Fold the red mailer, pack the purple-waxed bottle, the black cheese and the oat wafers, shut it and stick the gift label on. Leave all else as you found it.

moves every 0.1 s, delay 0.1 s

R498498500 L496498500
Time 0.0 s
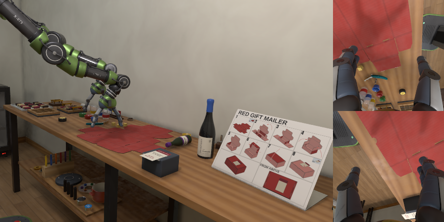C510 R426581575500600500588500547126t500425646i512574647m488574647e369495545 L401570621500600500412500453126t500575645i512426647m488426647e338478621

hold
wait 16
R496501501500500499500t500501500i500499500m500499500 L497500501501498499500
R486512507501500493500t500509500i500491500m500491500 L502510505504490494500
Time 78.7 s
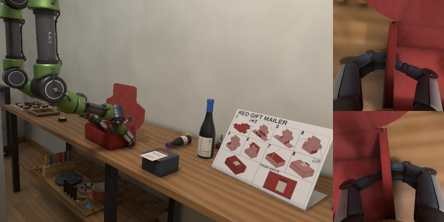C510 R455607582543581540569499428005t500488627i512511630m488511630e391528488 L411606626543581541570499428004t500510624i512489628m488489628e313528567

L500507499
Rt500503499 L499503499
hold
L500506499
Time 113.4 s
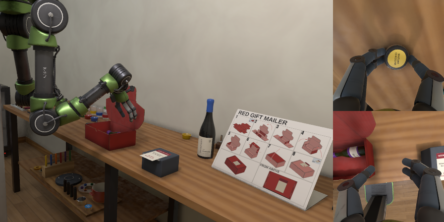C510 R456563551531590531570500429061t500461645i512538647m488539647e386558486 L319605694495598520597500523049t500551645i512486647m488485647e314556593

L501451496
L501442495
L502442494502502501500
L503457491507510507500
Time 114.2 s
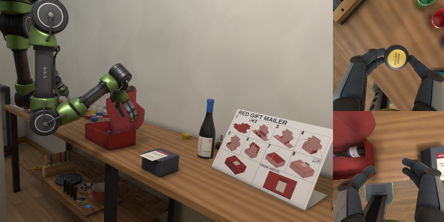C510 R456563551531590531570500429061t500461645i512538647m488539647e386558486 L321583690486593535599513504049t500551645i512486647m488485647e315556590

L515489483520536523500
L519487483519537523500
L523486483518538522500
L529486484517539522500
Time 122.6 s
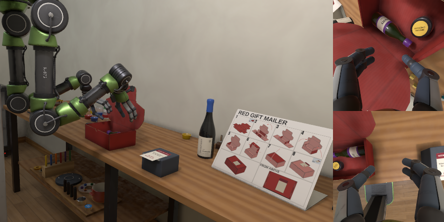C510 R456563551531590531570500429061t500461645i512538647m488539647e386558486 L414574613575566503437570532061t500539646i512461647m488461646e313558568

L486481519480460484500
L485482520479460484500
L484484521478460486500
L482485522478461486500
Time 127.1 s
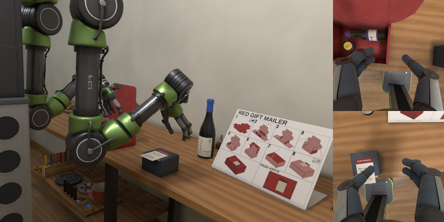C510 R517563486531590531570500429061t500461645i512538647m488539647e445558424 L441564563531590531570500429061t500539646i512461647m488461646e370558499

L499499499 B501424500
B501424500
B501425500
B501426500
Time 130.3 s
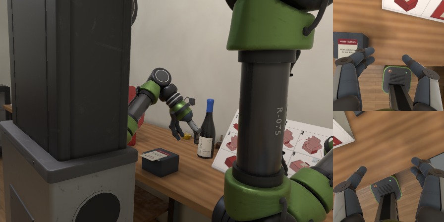C510 R618570395529595514540502408107t500437646i512561647m488562647e538558339 L523564477531590531570500429061t500539646i512461647m488461646e454558410

R571519469497545510500t500493499
R570517466497545509500
R570515464498545508500
R569513462499545507500
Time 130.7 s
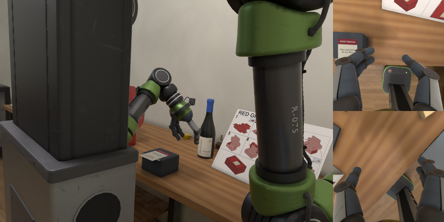C510 R640577386520598499493500400126t500428645i512571646m488571646e551557343 L523564477531590531570500429061t500539646i512461647m488461646e454558410

R569511458500545505500
R568509455501545504500
R568506451501545503500
R567504449502544502500
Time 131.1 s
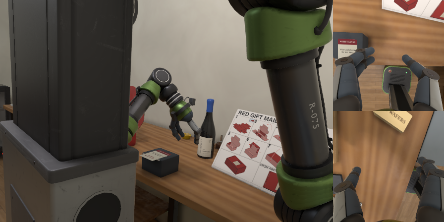C510 R662581373510599491448498415126t500428645i512571646m488571646e565553345 L523564477531590531570500429061t500539646i512461647m488461646e454558409

R565501446503543500500
R560499446503541498500
R543497459502530498500
R525497476
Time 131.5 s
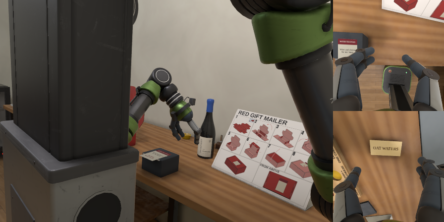C510 R683582356504600491413499450126t500428645i512571646m488571646e582546343 L523564477531590531570500429061t500539646i512461647m488461646e454558409

hold
hold
R499498499
hold
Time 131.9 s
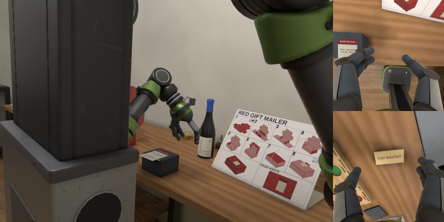C510 R686581354504600491411500455126t500428645i512571646m488571646e584544342 L523564477531590531570500429061t500539646i512461647m488461646e454558409

hold
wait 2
R498499501
hold
hold
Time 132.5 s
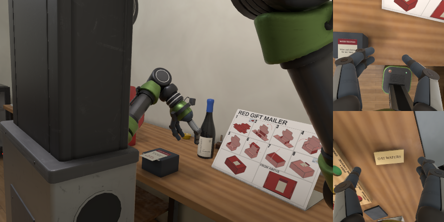C510 R686581354504599491411500455126t500428645i512571646m488571646e584545342 L523564477531590531570500429061t500539646i512461647m488461646e454558409

hold
hold
R498515500
R498532500
R497546500
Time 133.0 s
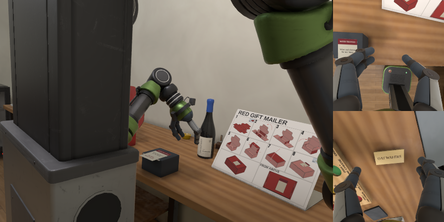C510 R686583354504599491411500455126t500428645i512571646m488571646e583545342 L523564477531590531570500429061t500539646i512461647m488461646e454558409

R497550500
R498547500500500499500
R498542500t500505500i500495500m500495500
R499534500t500504501i500497501m500497501
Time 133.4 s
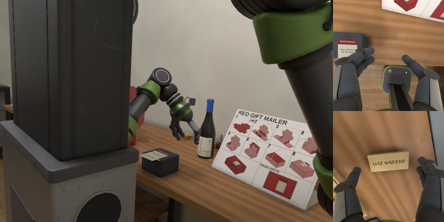C510 R686600354504599491411500455124t500429645i512570647m488570647e581546342 L523564477531590531570500429061t500539646i512461647m488461646e454558409

R499526499t500507502i500495501m500495501
R499516499t500501500i500499500m500499500
Rt500504501i500497501m500496501
R499502500t500499500i500501500m500501500
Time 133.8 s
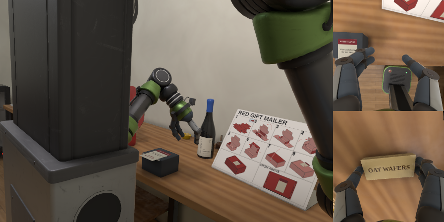C510 R686607354505599491411500455115t500434646i512566647m488566647e581546342 L523564477531590531570500429061t500539646i512461647m488461646e454558409

Rt500503500i500498500m500498500
Rt500502499i500498499m500497499
Ri500497499m500497499
Rt500503499i500497499m500497499
Rt500504500i500496500m500495500
Rt500499500i500499500m500499500
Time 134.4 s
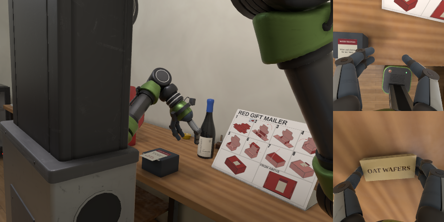C510 R686607354505599491411500455108t500437645i512562646m488562646e581546342 L523564477531590531570500429061t500539646i512461647m488461646e454558409

Rt500503501i500497501m500497501
Rt500507501i500495501m500495501
Rt500511502i500493502m500493502
Ri500493501m500493501
Ri500492501m500491501
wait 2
R499490500499499500500
R499479500
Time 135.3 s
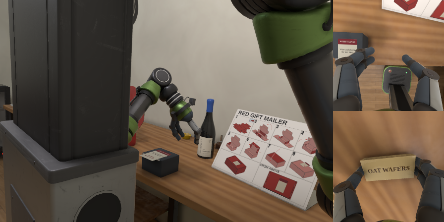C510 R686607354505599491411500455103t500439646i512560647m488560647e581546342 L523564477531590531570500429061t500539646i512461647m488461646e454558409

R498463500
R498451501
R498443502
R496442506500499500500
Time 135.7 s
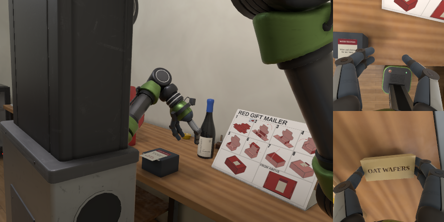C510 R686599354505599490411500454103t500439646i512560647m488560647e581546342 L523564477531590531570500429061t500539646i512461647m488461646e454558409

R487458525500492500500
R476477547499483500500
R466493564499476499500
R460500572498473498500
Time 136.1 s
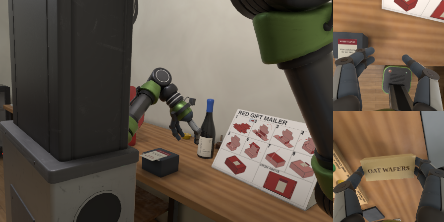C510 R683585360506599490414500449103t500439646i512560647m488560647e580546344 L523564477531590531570500429061t500539646i512461647m488461646e454558409

R456502572499471498500
R452502571499471498500
R449501568499470497500
R446500566500470497500
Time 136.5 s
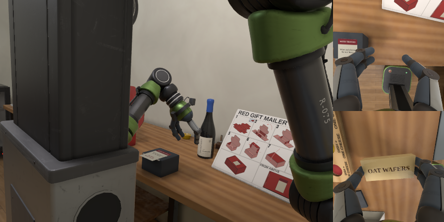C510 R668585384512599491436501423103t500439646i512560647m488560647e569551350 L523564477531590531570500429061t500539646i512461647m488461646e454558409

R443499562500470496500
R440498560500469496500
R437498557501469496500
R435497554501469496500
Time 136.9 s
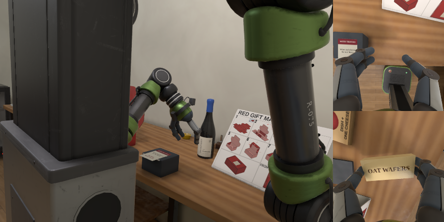C510 R653585402518598495461502408103t500439646i512560647m488560647e562553351 L523564477531590531570500429061t500539646i512461647m488461646e454558409

R432496550501469496500
R430495547502468496500
R428494543502468495500
R426493540503468495500
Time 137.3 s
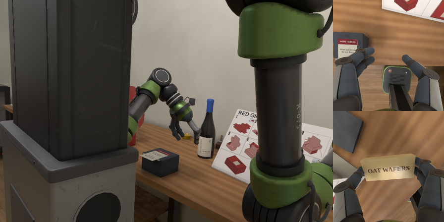C510 R632584418523597502494504400103t500439646i512560647m488560647e552556350 L523564477531590531570500429061t500539646i512461647m488461646e454558409

R423491535504468495500
R422490531504468495500
R420489526504467495500
R420488523505467494500
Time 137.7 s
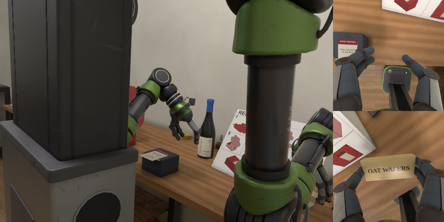C510 R609582430526595514529506404103t500439646i512560647m488560647e543558347 L523564477531590531570500429061t500539646i512461647m488461646e454558409

R419487518506467495500
R422487514506469495500
R442490508505477497500
R466494504
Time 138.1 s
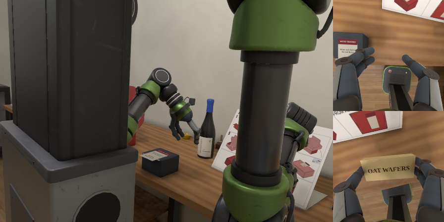C510 R581577438525592530563508423103t500439646i512560647m488560647e535559339 L523564477531590531570500429061t500539646i512461647m488461646e454558410

hold
R496499500
hold
hold
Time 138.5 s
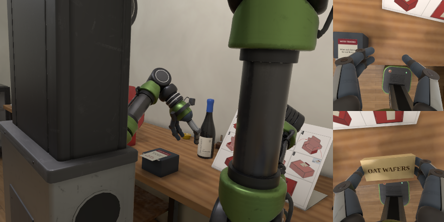C510 R576577439523591533569509428103t500439646i512560647m488560647e535559338 L523564477531590531570500429061t500539646i512461647m488461646e454558410

R500499499500500500500
hold
R500497499 L499498499
R500493499e500493500 L499493499e500493500
R499485499e500485500 L500485499e500485500
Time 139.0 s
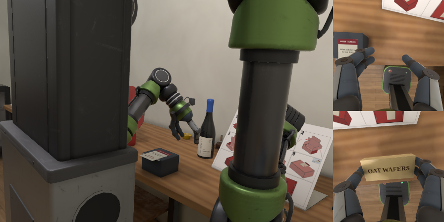C510 R576576438523592533569509428103t500439646i512560647m488560647e535558338 L523563477531590531570500429061t500539646i512461647m488461646e454558410

R499476499e500477500 L500475499e501477501
R499468499e501473502 L499468499e502473503
R499466499e501472502 L499466499e502472503
R500467499e501471502 L499468499e501472502
